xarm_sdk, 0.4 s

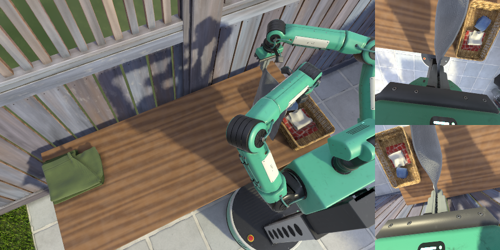R 587 2 1336, -7 0 -100, 6 100 0, 3. L 367 17 1339, -3 0 -100, -5 -100 0, 3. Base. Camera 46 667 2326, 39 -19 -90, -43 -90 1
right.set_servo_cartesian([586.9, 2.5, 1335.7, -179.9, -3.9, 176.7])
right.set_gripper_position(21)
left.set_servo_cartesian([366.7, 16.5, 1338.6, 179.7, 1.8, -2.8])
left.set_gripper_position(22)
base.move(0.0, 0.0, 0.0)

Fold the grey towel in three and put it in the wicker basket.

right.set_servo_cartesian([586.9, 2.2, 1337.8, -180.0, -3.9, 176.8])
right.set_gripper_position(3)
left.set_servo_cartesian([365.9, 16.9, 1340.2, 179.7, 1.8, -2.7])
left.set_gripper_position(6)
base.move(0.0, -0.1, 0.0)
